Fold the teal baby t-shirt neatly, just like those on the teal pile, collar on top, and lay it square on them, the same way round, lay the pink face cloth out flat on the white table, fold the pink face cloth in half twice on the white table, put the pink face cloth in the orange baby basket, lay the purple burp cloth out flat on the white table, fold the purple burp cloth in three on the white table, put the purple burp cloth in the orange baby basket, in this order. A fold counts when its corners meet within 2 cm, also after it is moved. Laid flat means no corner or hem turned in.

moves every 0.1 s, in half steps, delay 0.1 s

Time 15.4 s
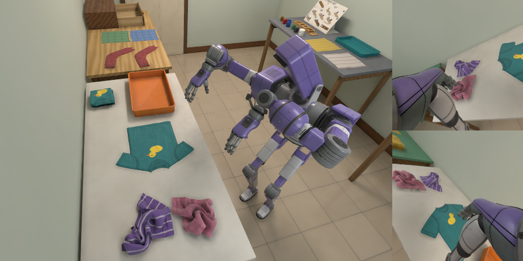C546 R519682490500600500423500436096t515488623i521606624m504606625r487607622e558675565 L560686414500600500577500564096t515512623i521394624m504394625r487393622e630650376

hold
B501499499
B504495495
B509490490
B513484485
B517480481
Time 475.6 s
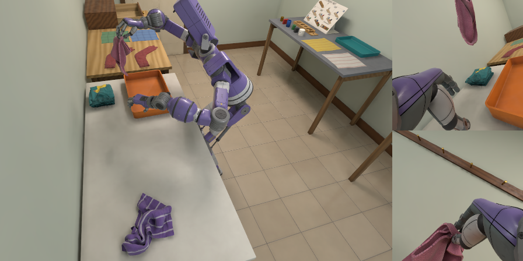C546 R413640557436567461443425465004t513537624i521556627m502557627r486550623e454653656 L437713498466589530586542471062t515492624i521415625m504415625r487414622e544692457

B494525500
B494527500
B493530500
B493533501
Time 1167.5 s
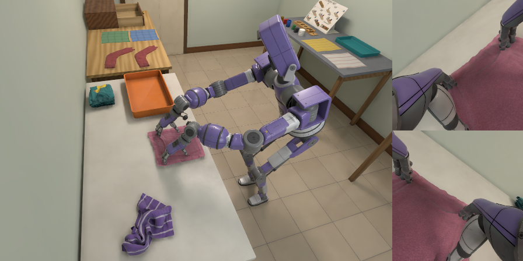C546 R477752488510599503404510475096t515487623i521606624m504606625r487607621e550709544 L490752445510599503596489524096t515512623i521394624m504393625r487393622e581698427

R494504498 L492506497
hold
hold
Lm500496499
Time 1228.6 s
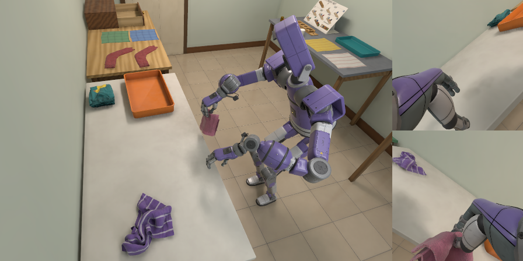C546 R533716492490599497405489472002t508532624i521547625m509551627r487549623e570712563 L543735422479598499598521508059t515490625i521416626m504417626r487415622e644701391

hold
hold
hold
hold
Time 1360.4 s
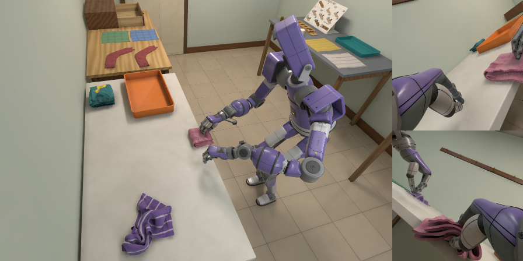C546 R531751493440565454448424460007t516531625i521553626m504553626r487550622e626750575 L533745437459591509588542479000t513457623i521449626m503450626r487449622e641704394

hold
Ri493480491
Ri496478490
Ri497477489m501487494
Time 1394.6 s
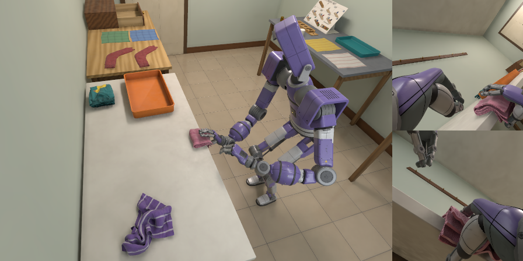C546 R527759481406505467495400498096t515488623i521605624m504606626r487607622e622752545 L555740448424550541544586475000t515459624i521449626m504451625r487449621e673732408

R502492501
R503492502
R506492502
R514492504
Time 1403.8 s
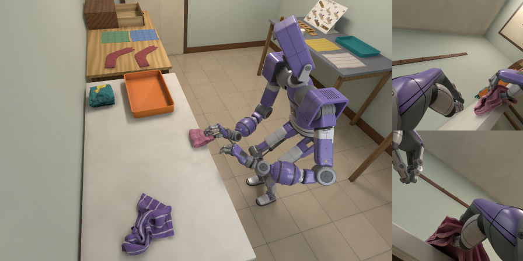C546 R535748483406510467490401497004t514532625i521552626m502551626r487547622e635754551 L555740448424550541544586475000t515459624i521449626m504451625r487449621e673732408

R500504500
R500506500
R502506501i497477489
R502506501
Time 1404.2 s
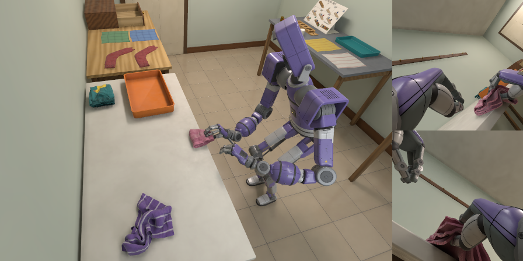C546 R535749483406510467490401497004t514532625i522552626m502551626r487547622e634754551 L555740448424550541544586475000t515459624i521449626m504451625r487449621e673732408

R500508500
R500508500t505539482
R500506500
R500504500
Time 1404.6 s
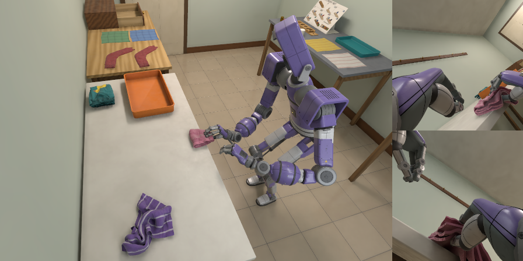C546 R535750483406510467490401496004t514532625i521552626m502551626r487547622e634754551 L555740448424550541544586475000t515459624i521449626m504451625r487449621e673732408

R500504500
R500506500
hold
R500504500
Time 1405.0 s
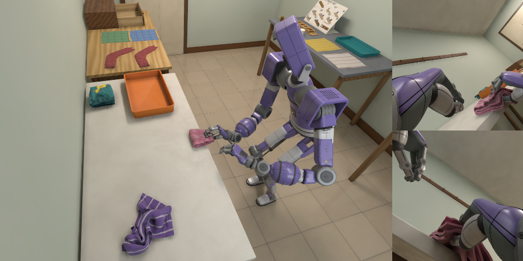C546 R535751483406510467490401497004t514532625i521552626m502551626r487547622e634754551 L555740448424550541544586475000t515459624i521449626m504451625r487449621e673732408

hold
hold
R500500500500502500500
hold
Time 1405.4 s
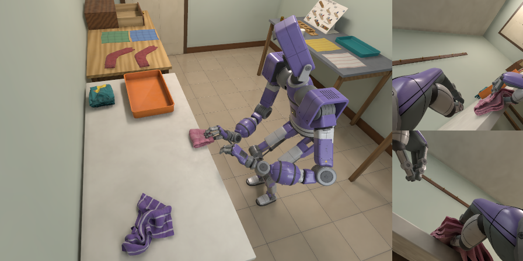C546 R535752483406510467490401497004t514532625i521552626m502551626r487547622e634754551 L555740448424550541544586475000t515459624i521449626m504451625r487449621e673732408

hold
hold
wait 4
Re490500512
Re474498529
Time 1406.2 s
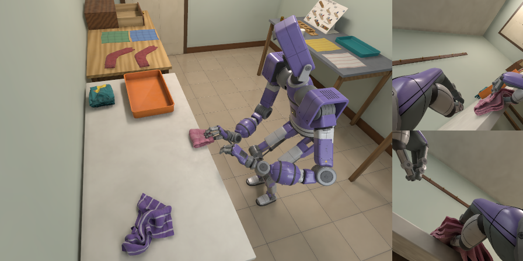C546 R535752483406510468490401497004t514532625i521552626m502551626r487547622e634754551 L555740448424550541544586475000t515459624i521449626m504451625r487449621e673732408

R499498502e462496537
Re456494538
R500500500e452490538
Re449488534
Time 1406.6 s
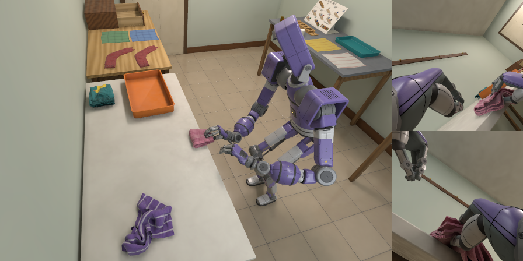C546 R535752483406510468490401497004t514532625i521552626m502551626r487547622e627753557 L555740448424550541544586475000t515459624i521449626m504451625r487449621e673732408

Re447484530
R500500500501500498500e455486525
R500498500501500496500e477492516 L498498499498498499500
R500494500502500494500 L497498498498496496500
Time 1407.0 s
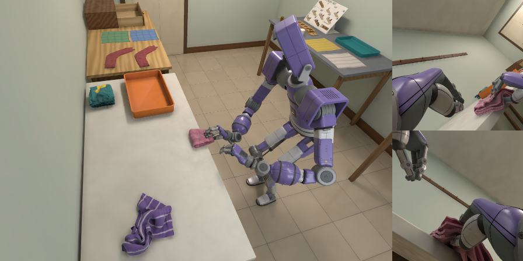C546 R535752483406511468490401497004t514532625i521552626m502551626r487547622e617750563 L555740448424550541544586475000t515459624i521449626m504451625r487449621e673732408

R498490499504500491500 L493496496499494494500
R498486499504500486500 L491496496497492493500
R498484499506500483500 L487494494495490492500
R497482501506500483500t506540482 L486494496497490491500
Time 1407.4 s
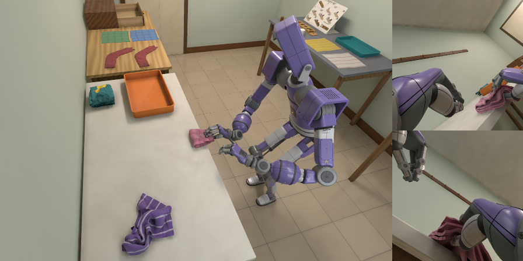C546 R535750483407518468483402494004t514532625i521552626m502551626r487547622e618750565 L553740448424554537548584476000t515459624i521449626m504451625r487449621e672730406

R496480499506500483500 L484494495497492491500
R496480499505502482500 L484492495497492491500
R494480498505502482500m503488494 L484492495497490491500
R496482499505502482500 L486492496497490491500
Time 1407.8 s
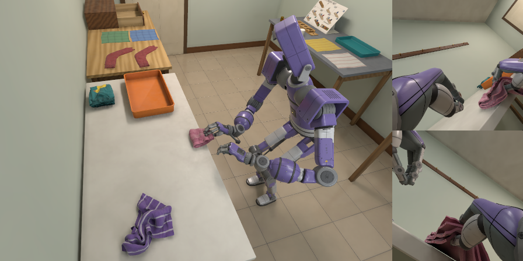C546 R534747483410531470471405490004t514533625i521552626m502551626r487547622e622752566 L550739446426559531555580477000t515459624i521449626m504451625r487449621e669726402

R494480498506500483500e508502491 L485492497497492491500
R494480498506500483500e499500494 L483492496497492491500
R491478499506502483500e490498493 L482494495498490489500
R491482499505502482500e487498491 L482494495496490488500
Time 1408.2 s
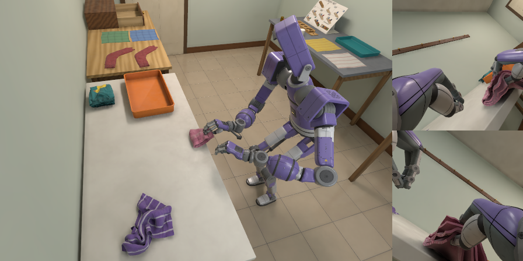C546 R533743483414543472459410487004t514533625i521552626m504551626r487547622e624752564 L547737445428565525562576479000t515459624i521449626m504451625r487449621e664720397

R489482498505502482500 L483492496497490491500e470464480
R488480497505502482500 L482490495497490491500e468466484
R488480497506504483500 L482490495498492489500e470470488
R486480496506502483500 L482492495496492488500e470472490
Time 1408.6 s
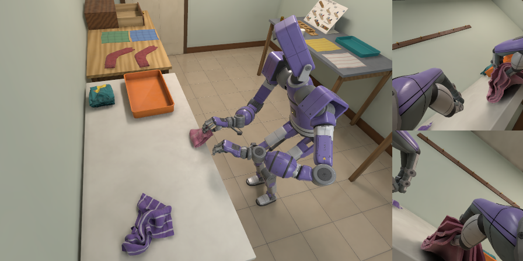C546 R531740483420555475447416484004t514532625i521552626m504551626r487547622e621752562 L544736444432571518569571483000t515459624i521449626m504451625r487449621e658713394

R486480496505502482500 L482492495496494488500
R486480496506502480500e453486491 L479490496498496489500
R483480496506500480500e447482494 L479490496498496489500
R483478496508500481500e448480492 L479492496496498488500
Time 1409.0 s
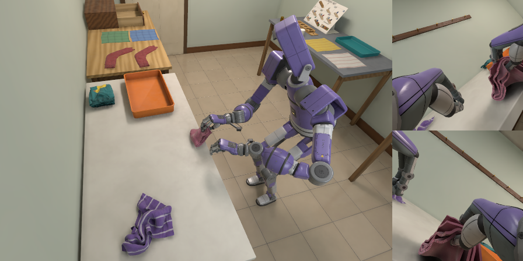C546 R529736482428566478437425482004t514532626i521552626m504551626r487547622e613750559 L540734443437577513575564484000t515459624i521449626m504451625r487449621e651707392

R483478496505500482500e455482485 L481490497497500486500
R483478496505500482500 L480490494497502486500
R481478497506500480500i498477489 L481492497497502486500
R479476496506500480500e449470483 L478490497497502486500
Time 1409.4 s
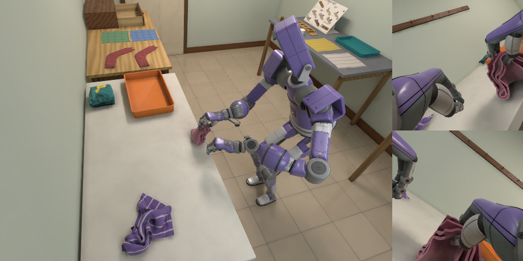C546 R525732481437576481427434479004t514532626i521552626m504551626r487547622e603746557 L536733442445582511581557483000t515459624i521449626m504451625r487449621e645701391

R476476496506500480500e458474473 L478490497498502484500
R473472497506500483500e491492437 L476490496496502483500
R473472494506500483500e523504398 L476492496495502485500
R470472495504500483500e526494386 L476490496495504485500
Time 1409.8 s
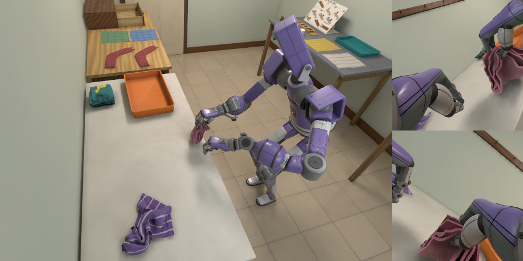C546 R521727481448584484419446476004t514532626i521552626m504551626r487547622e596742549 L531731441454588510586547481000t515459624i521449626m504451625r487449621e638694391

R466470494504500483500e509478398 L473490497497504486500
R458468494505502484500e485462416 L471490498497506486500
R451462492506502487500e470450428 L469490499495508485500
R446460491505500489500e463442443 L469490496495508485500
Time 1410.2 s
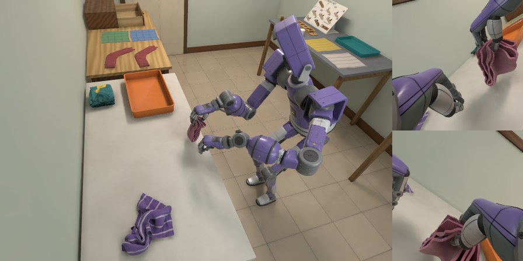C546 R514721480459590487413457475004t514532626i521551626m504551626r487547622e598738528 L526730441464593509590538477000t515459624i521449626m504451625r487449621e630687393

R446460491504500491500e459440457 L472492496497506486500
R453464491503500492500e459446471 L475494498498506489500e470474516
R464474493502502494500e469458482 L481494500497506493500
R477482495 L487494501498504496500
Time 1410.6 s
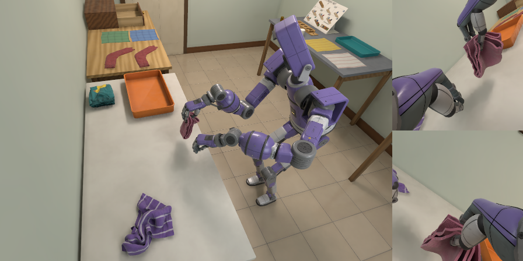C546 R504714478466593490410464473004t514532626i521551626m504551626r487547622e590726519 L521728440473596509592528471000t515459624i521449626m504451625r487449621e623681397

R488490497
hold
L500500500
hold
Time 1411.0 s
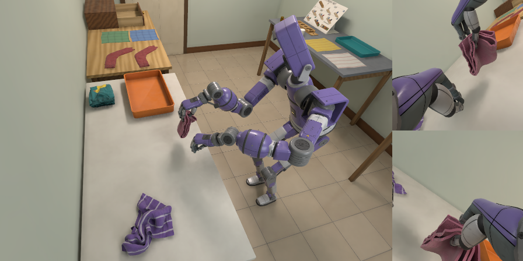C546 R500711477467594490410466474004t514532626i521551626m504551626r487547622e587722518 L519727440475597508592526470000t515459624i521449626m504451625r487449621e621679398

hold
R500500500501500498500
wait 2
B501497500
B503494500
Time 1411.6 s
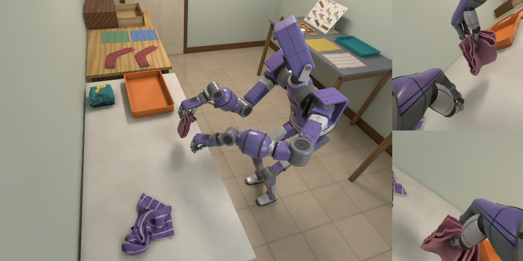C546 R500711477467594490410466474004t514532626i521551626m504551626r487547622e587722518 L519727440475597508592526470000t515459624i521449626m504451625r487449621e621679398

B506490500
B508487500
B510483500
B511480500
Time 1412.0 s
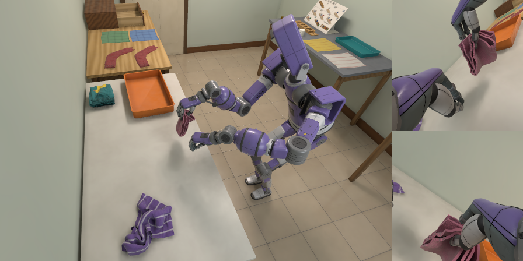C546 R498711480467594491410466474004t514532626i521551626m504551626r487547622e584722521 L516727443475597508592526470000t515459624i521449626m504451625r487449621e618679401

B513476500
B515474499
B517471499
B518469500
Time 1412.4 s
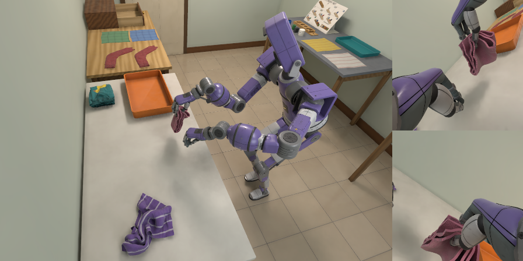C546 R490711488467594491410466474004t514532626i521551626m504551626r487547622e576722528 L508727450475597508592526470000t515459624i521449626m504451625r487449621e610679409

B519466500
B520464500
B521462499
B522461499
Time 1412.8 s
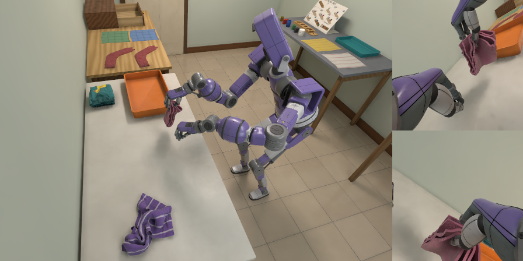C546 R478711499467594491410466474004t514532626i521551626m504551626r487547622e565722539 L497727462475597508592526469000t515459624i521449626m504451625r487449621e599679420

B523460500
B523460500
B523459500
B522460499
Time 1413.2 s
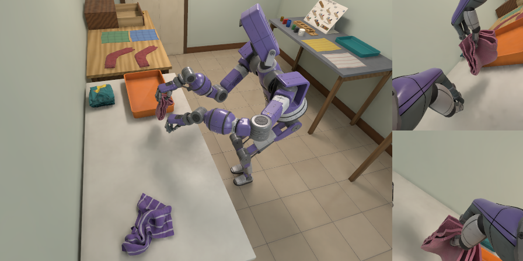C546 R464711512467594491410466474004t514532626i521551626m504551626r487547622e551722553 L483727475475597508592526469000t515459624i521449626m504451625r487449621e585679433

B523459499
B522461500
B522461500
B521462500
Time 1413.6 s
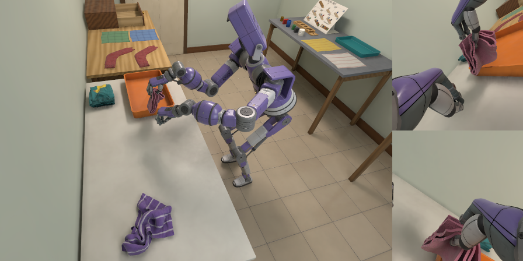C546 R450711526467594491410466474004t514532626i521551626m504551626r487547622e538722566 L469727489475597508592526469000t515459624i521449626m504451625r487449621e571679447

B520464499
B520466500
B519468500
B517471500
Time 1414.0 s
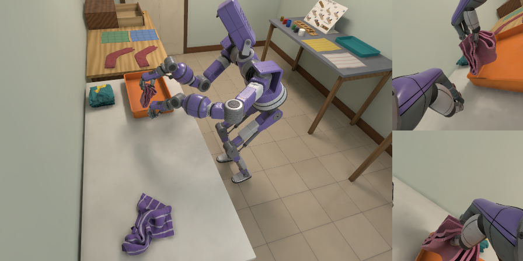C546 R438711538467594491410466474004t514532626i521551626m504551626r487547622e525722578 L457727501475597508591526469000t515459624i521449626m504451625r487449621e558679459

B514473499
R503498499 B512477499
B511479500
B510483500
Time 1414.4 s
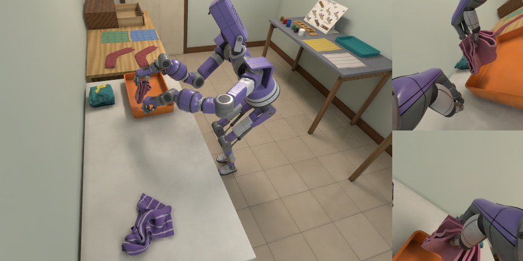C546 R429711548467594491409466475004t514532626i521551626m504551626r487547622e516722588 L447727511475597508591526469000t515459624i521449626m504451625r487449621e549679468

B508487500
B506490500
B504493500
hold
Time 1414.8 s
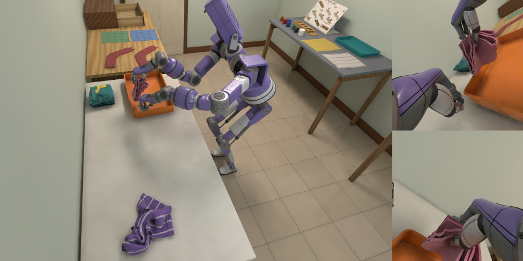C546 R424711552467594491409466474004t514532626i521551626m504551626r487547622e511722592 L442727515475597508591526469000t515459624i521449626m504451625r487449621e544679473

hold
hold
hold
hold
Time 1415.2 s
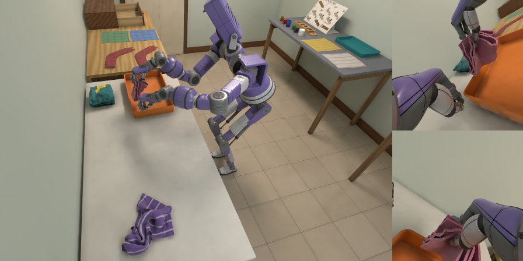C546 R423711553467594491409466474004t514532626i521551626m504551626r487547622e510722593 L442727516475597508591526469000t515459624i521449626m504451625r487449621e543679474

hold
hold
hold
hold
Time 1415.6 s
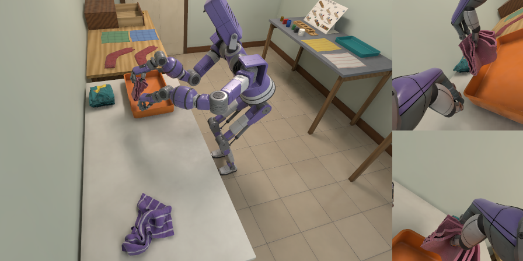C546 R423711553467594491409466475004t514532626i521551626m504551626r487547622e510722593 L442727516475597508591526469000t515459624i521449626m504451625r487449621e543679474

hold
hold
hold
hold
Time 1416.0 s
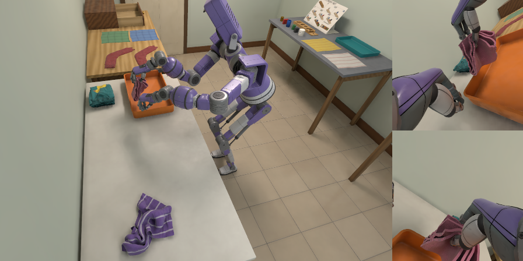C546 R423711553467594491409466475004t514532626i521551626m504551626r487547622e510722593 L442727516475597508591526469000t515459624i521449626m504451625r487449621e543679474

hold
hold
hold
hold
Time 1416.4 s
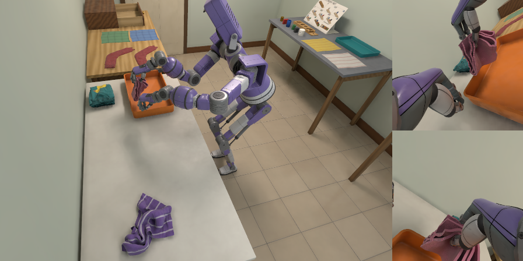C546 R423711553467594491409466475004t514532626i521551626m504551626r487547622e510722593 L442727516475597508591526469000t515459624i521449626m504451625r487449621e543679474

R496504502
R493510503500502500500
R490518508500504500500
R489522510499504502500e500512514
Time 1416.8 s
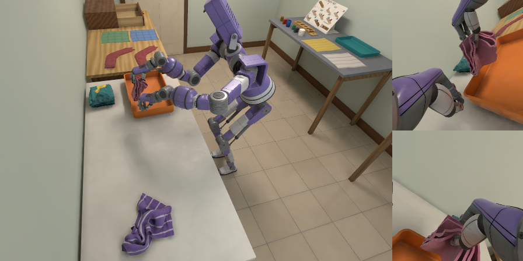C546 R423712553467594491409466475004t514532626i521551626m504551626r487547622e510722593 L442727516475597508591526469000t515459624i521449626m504451625r487449621e543679474

R488528511499506502500e499514521
R489532510501506503500e500514522
R491534506501504503500e504516519
R494534506501504503500e505518518
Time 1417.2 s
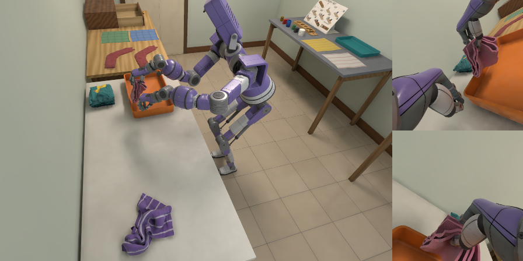C546 R420718555466594492409465478004t514532626i521551626m504551626r487547622e510725597 L441727516475597508591526469000t515459624i521449626m504451625r487449621e543679474

R498534503499502502500e508518517
R499534502498500503500e511518517
R504534501e512520518
R509536501501500503500e514524519
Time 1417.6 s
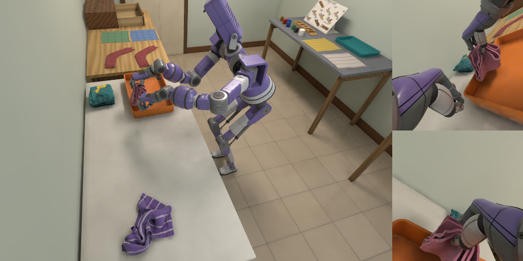C546 R419725556463593492410462480004t514532626i521551626m504551626r487547622e512729601 L441727516475597508591526469000t515459624i521449626m504451625r487449621e543679474

R510534499499502504500e515524521
R513534499499500504500e512522525
R518530498498500503500e513522528
R522526495498498503500e514520530
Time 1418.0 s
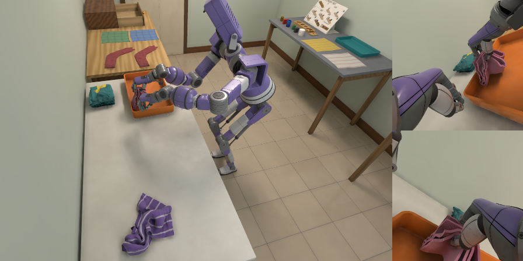C546 R421732556460591492411460480004t514532626i521551626m504551626r487547622e515733605 L442727516475597508591526469000t515459624i521449626m504451625r487449621e543679474

R528524494498498506500e513520532
R529522492498498506500e510520535
R532524492499498504500e509518534
R530522491499498504500e507514533
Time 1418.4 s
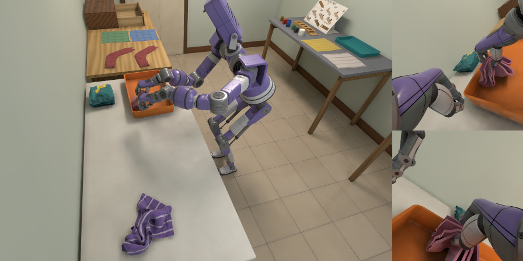C546 R426737555457590490413456480004t514532626i521552626m504551626r487547622e517738612 L442728516475597508591526469000t515459624i521449626m504451625r487449621e543680474

R527522491499498504500e505510532
R527522491498498503500e506508530
R525520490498498503500e510510521
R521514490498498503500
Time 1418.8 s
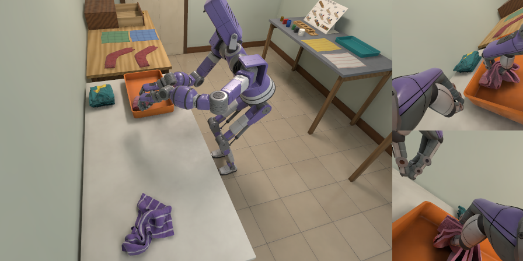C546 R432742553454588489415453479004t514532626i521552626m504551626r487547622e519740618 L442727516475597508591526469000t515459624i521449626m504451625r487449621e543679474

R516512494
R512508496501500503500
R507506497
hold
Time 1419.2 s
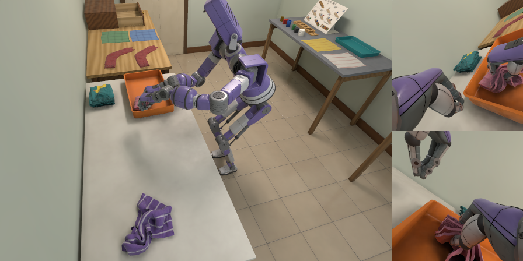C546 R436744552452587488416451478004t514532626i521552626m504551626r487547622e521742620 L442727516475597508591526469000t515459624i521449626m504451625r487449621e543679474

hold
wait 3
R497494501
R494490501
R491484503499500497500
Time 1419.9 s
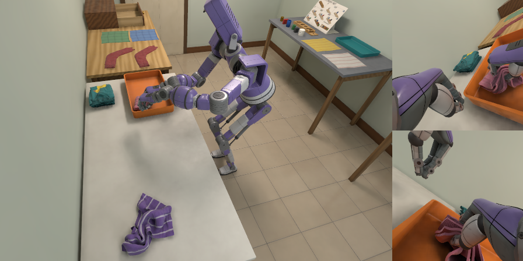C546 R436744551452587488416450478004t514532626i521552626m504551626r487547622e522742620 L442727516475597508591526469000t515459624i521449626m504451625r487449621e543679474

R490480505
R487476508501502496500
R488478511
R489482514
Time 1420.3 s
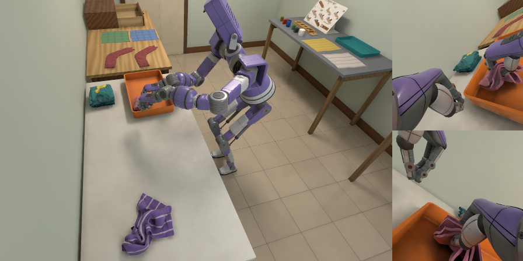C546 R434741552453588488415452479004t514532626i521552626m504551626r487547622e519740619 L442727516475597508591526469000t515459624i521449626m504451625r487449621e543679474

R489488517501502498500
R490496522e506504499
R493500526500502500500e516510494
R492502531500502500500e522512493
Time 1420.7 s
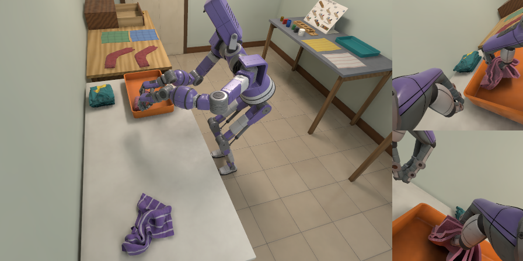C546 R432738556454588489414453479004t514532626i521552626m504551626r487547622e517739620 L441727516475597508591526469000t515459624i521449626m504451625r487449621e543679474

R490498530500504500500e520510491
R494502524e515508491
R496504517e512508496
R501512506499500502500e507506512
